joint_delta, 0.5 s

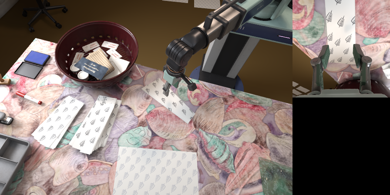R joints 32 88 67 67 0 -89 -93, 555 -312 842, 0 0 -100, 87 -48 0, 50. Torso joints 595. Camera 1062 -284 1598, -49 -13 -86, -29 96 2

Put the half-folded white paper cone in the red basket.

R498430503503500570503500
